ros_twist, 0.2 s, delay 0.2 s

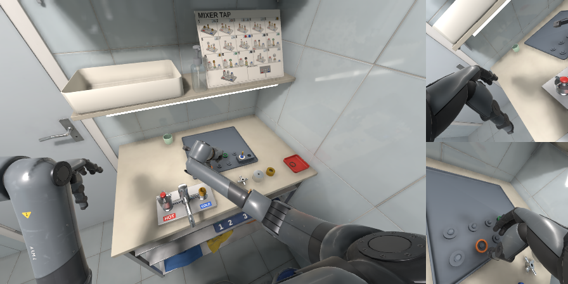R 630 -157 60, 3 -1 -100, 65 -76 3, 41, tips 17 18 124, 26 75 125, 6 75 125, -13 40 67. L 468 267 272, 0 0 -100, -100 0 0, 96, tips 17 13 122, 29 -106 123, 6 -107 125, -18 -107 121. Base. Camera 131 -21 682, 71 -19 -68, -26 -96 0

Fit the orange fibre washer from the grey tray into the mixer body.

right_twist: {linear: {x: 0.003, y: 0.005, z: -0.002}, angular: {x: 0.00, y: 0.00, z: 0.00}}
right_gripper: {position: 0.041}
right_thumb: {thumb_x: 0.000, thumb_y: 0.000, thumb_z: 0.000}
right_index: {index_x: 0.000, index_y: 0.000, index_z: 0.000}
right_middle: {middle_x: 0.000, middle_y: 0.000, middle_z: 0.000}
right_ring: {ring_x: 0.000, ring_y: 0.000, ring_z: 0.000}
left_twist: {linear: {x: 0.000, y: 0.000, z: 0.000}, angular: {x: 0.00, y: 0.00, z: 0.00}}
left_gripper: {position: 0.096}
left_thumb: {thumb_x: 0.000, thumb_y: 0.000, thumb_z: 0.000}
left_index: {index_x: 0.000, index_y: 0.000, index_z: 0.000}
left_middle: {middle_x: 0.000, middle_y: 0.000, middle_z: 0.000}
left_ring: {ring_x: 0.000, ring_y: 0.000, ring_z: 0.000}
cmd_vel: {linear: {x: 0.000, y: 0.000}, angular: {z: 0.00}}
